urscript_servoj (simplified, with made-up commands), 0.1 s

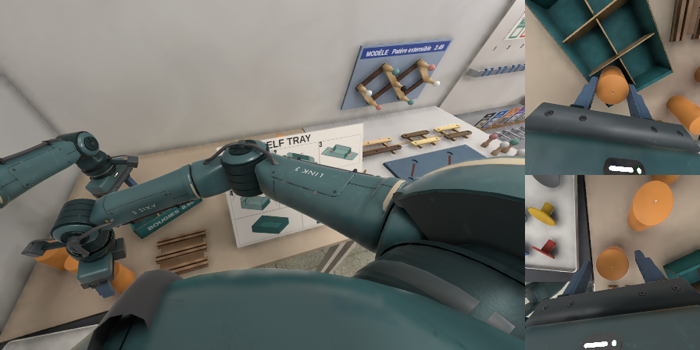R joints 72 -15 -96 65 -103 65 -8, 393 221 924, 1 29 -96, 100 -2 0, 76. L joints 82 14 -105 38 106 -74 82, 611 161 925, -6 -11 -99, -86 50 0, 51. Torso joints 489. Base. Head -28 47. Camera 100 -37 1417, 61 -32 -73, -46 -89 0
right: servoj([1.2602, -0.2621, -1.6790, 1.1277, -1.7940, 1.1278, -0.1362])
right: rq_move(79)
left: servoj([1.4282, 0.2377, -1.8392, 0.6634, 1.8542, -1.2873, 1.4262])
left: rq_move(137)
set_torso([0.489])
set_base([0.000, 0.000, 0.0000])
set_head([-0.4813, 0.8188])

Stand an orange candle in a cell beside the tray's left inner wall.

right: rq_move(148)
left: servoj([1.4297, 0.2384, -1.8389, 0.6647, 1.8543, -1.2886, 1.4269])
left: rq_move(79)
set_base([0.000, 0.000, 0.0001])
